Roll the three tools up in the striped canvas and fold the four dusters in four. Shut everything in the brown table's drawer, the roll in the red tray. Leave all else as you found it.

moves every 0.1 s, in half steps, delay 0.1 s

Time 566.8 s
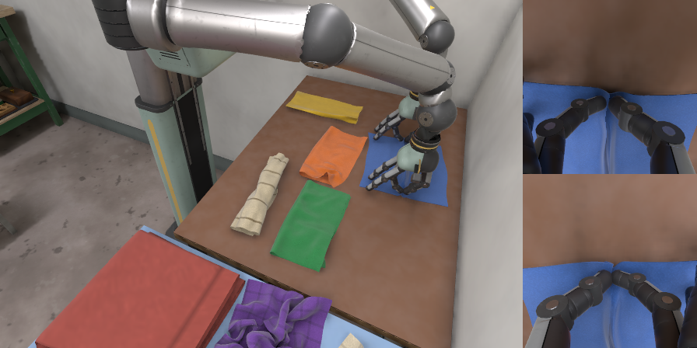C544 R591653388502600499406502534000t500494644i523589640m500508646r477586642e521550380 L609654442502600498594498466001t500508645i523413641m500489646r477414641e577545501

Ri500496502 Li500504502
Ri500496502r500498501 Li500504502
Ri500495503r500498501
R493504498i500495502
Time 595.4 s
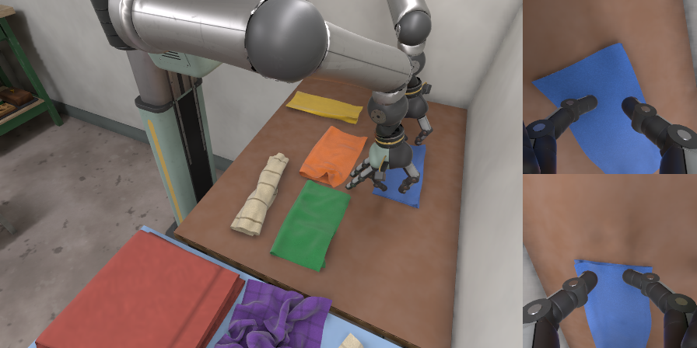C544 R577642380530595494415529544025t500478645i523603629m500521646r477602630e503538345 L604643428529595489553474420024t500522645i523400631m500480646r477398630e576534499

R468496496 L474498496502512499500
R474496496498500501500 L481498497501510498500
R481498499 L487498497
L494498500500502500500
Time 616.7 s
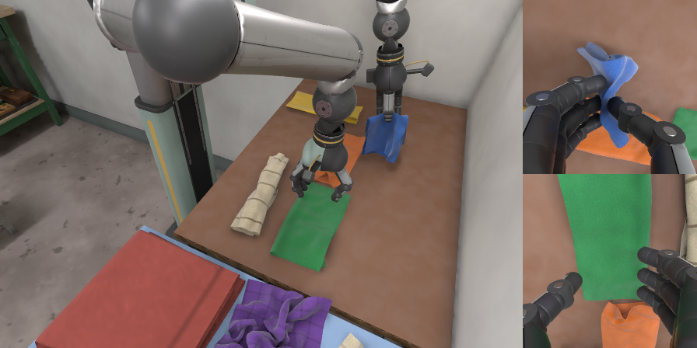C544 R529631369501600500411501546056t500462645i523536647m500536646r477536646e478528327 L580619423520597489470496405000t500506643i523488646m500489648r477487646e572518497

L513496511494480500500
L513498511494482500500e501500512
L514498513494482500500
L514496513494480500500
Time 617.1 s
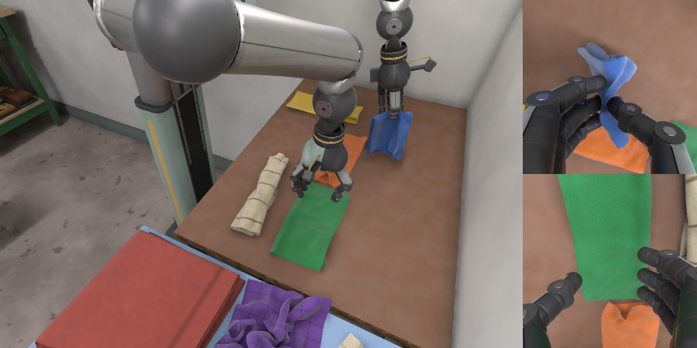C544 R529632369501600500411501546056t500462645i523536647m500536646r477536646e478528327 L584619425521597489484492402000t500506643i523488646m500489648r477487646e573518500

L511496512494482502500
L513498511494482502500
L513498511496480499500
L513498511496480499500
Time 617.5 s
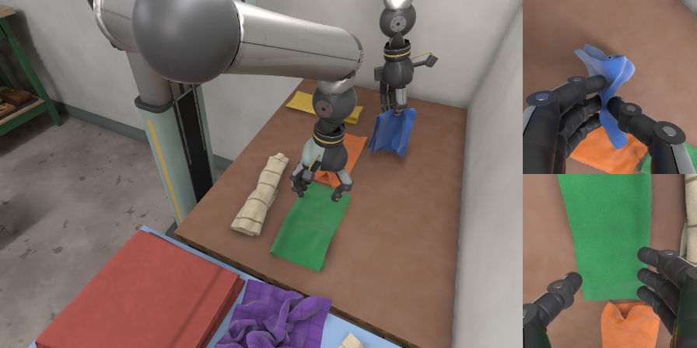C544 R529631369501600500411501546056t500462645i523536647m500536646r477536646e478528327 L587619428523597488499488401000t500506643i523488646m500489648r477487646e573519504

L513498511494482500500
L513498511494482500500
L513498511494480502500
L513498511494480502500
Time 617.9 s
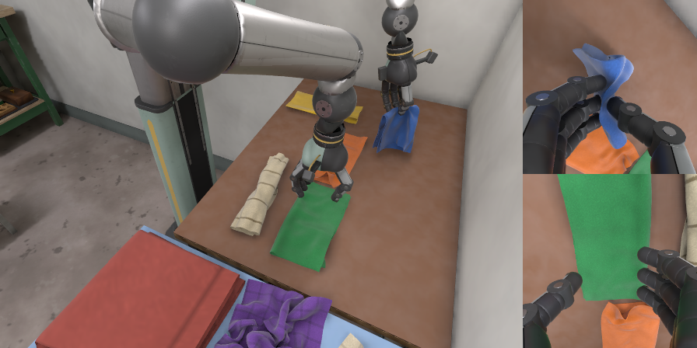C544 R529631369501600500411501546056t500462645i523536647m500536646r477536646e478528327 L590619430524596487513484402000t500506643i523488646m500489648r477487646e574520506

L513500511496482499500
L511500512496482499500
L511498512494480500500
L513496511494482500500
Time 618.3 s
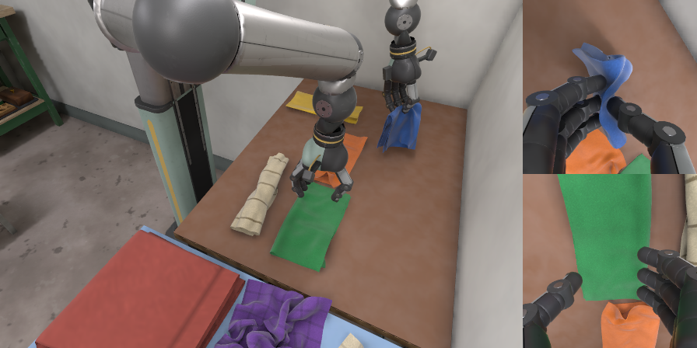C544 R529632369501600500411501546056t500462645i523536647m500536646r477536646e478528327 L594619432526596487527480406000t500506643i523488646m500489648r477487646e574521509

L515498511496482499500
L515500511496480501500
L515500511494480502500
L518498512494482500500
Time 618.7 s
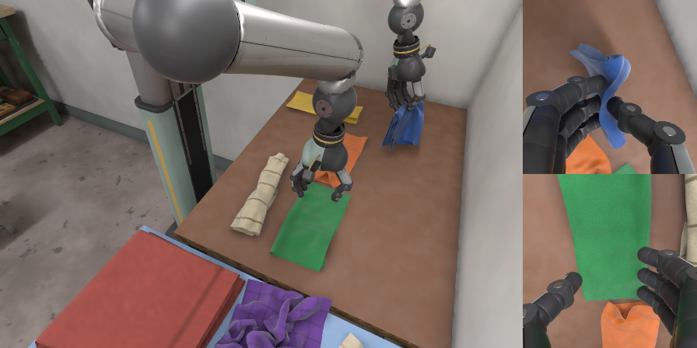C544 R529631369501600500411501546056t500462645i523536647m500536646r477536646e478528327 L597619434527595488541477412000t500506643i523488646m500489648r477487646e574523511

L518498512496482499500
L508498508
hold
L498498501
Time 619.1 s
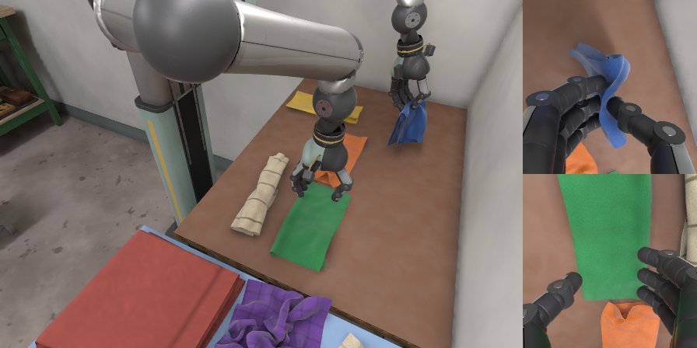C544 R529631369501600500411501546056t500462645i523536647m500536646r477536646e478528327 L600619436529595488549475417000t500506643i523488646m500488648r477487646e574524513

hold
hold
hold
L506498507498490499500
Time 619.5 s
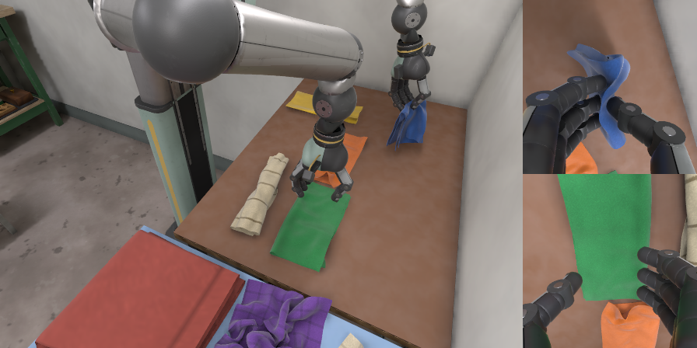C544 R529631369501600500411501546056t500462645i523536647m500536646r477536646e478528327 L600619436529595488549475417000t500506643i523488646m500488648r477487646e574524513

L515500511496482499500
L518500512494480502500e500502506
L518500512494482500500
L518500512496482499500
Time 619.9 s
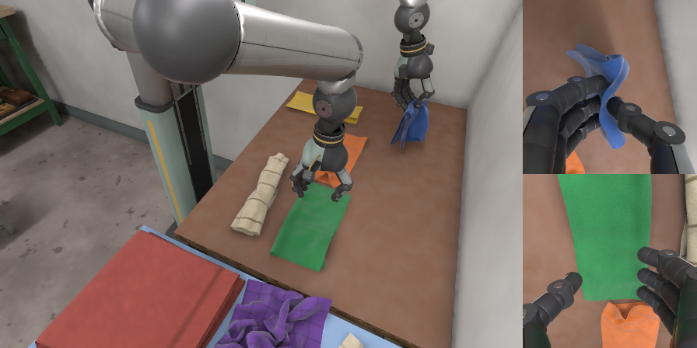C544 R529632369501600500411501546056t500462645i523536647m500536646r477536646e478528327 L604619438530595489559472425000t500506643i523487646m500488648r477487646e574524514

L516500512496480501500
L513500511496480499500
L513502509496482499500
L512502507494482500500
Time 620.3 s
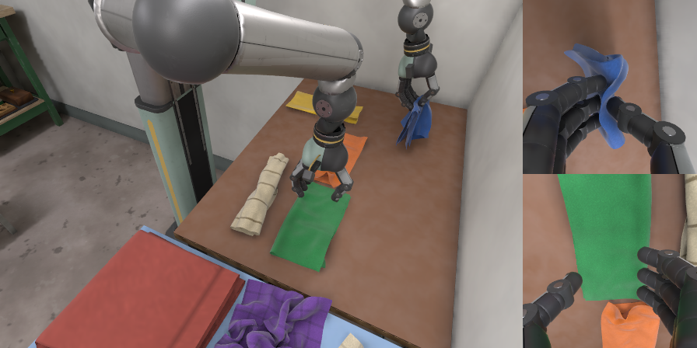C544 R529631369501600500411501546056t500462645i523536647m500536646r477536646e478528327 L608620440532594490569470435000t500506643i523487646m500488648r477487646e574525515

L510500508494480500500
L508502506496480499500
L505502505496482499500
L503502503496482499500
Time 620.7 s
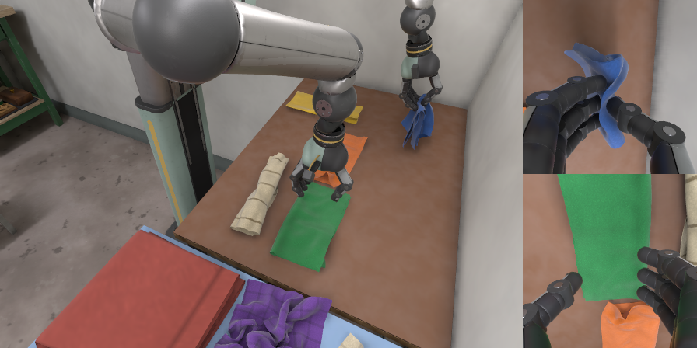C544 R529631369501600500411501546056t500462645i523536647m500536646r477536646e478528327 L610621441533594491578467447000t500506643i523487646m500488648r477487646e575527516

L499504504496482501500
L486516510498488501500
L471530516501496502500
L464536520
